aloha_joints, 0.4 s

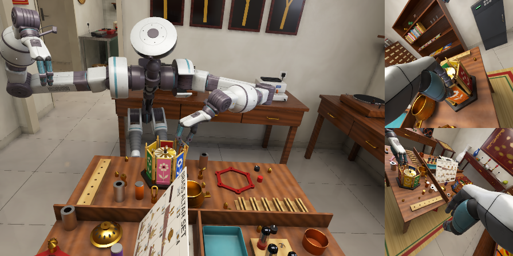R joints 8 80 83 124 108 -103 13, 422 -477 1154, 0 0 -100, 94 34 0, 24, tips 21 35 153, 30 80 155, 6 81 154. L joints 120 63 -78 126 104 -51 -20, 596 91 909, 6 -17 -98, -20 96 -18, 1, tips 21 -49 153, 31 -71 154, 6 -70 152. Torso joints 269. Base. Camera 1542 -189 1475, -85 28 -44, 27 96 8
[2.101, 1.093, -1.367, 2.202, 1.819, -0.887, -0.341, 0.01, 0.021, -0.049, 0.153, 0.031, -0.071, 0.154, 0.006, -0.070, 0.152, 0.144, 1.404, 1.454, 2.172, 1.889, -1.793, 0.230, 0.21, 0.021, 0.035, 0.153, 0.030, 0.080, 0.155, 0.006, 0.081, 0.154, 0.269, 0.000, 0.000, 0.000]

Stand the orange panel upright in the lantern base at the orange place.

[2.178, 0.960, -1.414, 2.166, 1.721, -1.042, -0.179, 0.00, 0.022, -0.060, 0.150, 0.030, -0.065, 0.152, 0.006, -0.065, 0.150, 0.145, 1.404, 1.455, 2.173, 1.891, -1.793, 0.232, 0.21, 0.022, 0.035, 0.153, 0.030, 0.080, 0.154, 0.006, 0.081, 0.154, 0.268, 0.000, 0.000, 0.000]
